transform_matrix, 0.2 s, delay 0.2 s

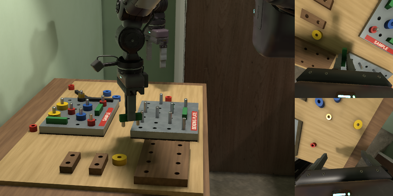R 444 -334 119, 0 0 -100, 50 -87 0, 110. L 465 148 92, 0 0 -100, 38 -93 0, 13. Base. Camera 297 1242 523, 11 -94 -33, -99 -11 0
right matrix: 0.867 0.498 -0.002 0.444 0.498 -0.867 -0.001 -0.334 -0.002 0.000 -1.000 0.119; gripper: 0.110
left matrix: 0.925 0.379 0.001 0.465 0.379 -0.925 0.002 0.148 0.002 -0.001 -1.000 0.092; gripper: 0.013
base: 0.000 0.000 0.000

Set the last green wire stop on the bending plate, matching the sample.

right matrix: 0.867 0.498 -0.001 0.444 0.498 -0.867 0.000 -0.335 -0.001 -0.001 -1.000 0.119
left matrix: 1.000 0.006 -0.006 0.425 0.006 -1.000 -0.003 0.099 -0.006 0.003 -1.000 0.079; gripper: 0.000
